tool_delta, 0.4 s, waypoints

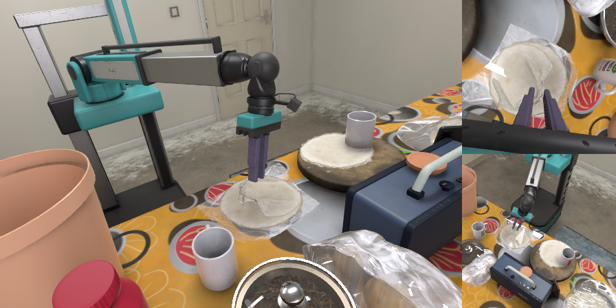R 16 411 593, -15 97 -19, -62 -24 -74, 20. Camera 1246, -6 50 87, 99 12 0

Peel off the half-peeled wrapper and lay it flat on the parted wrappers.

R487536517540499504500
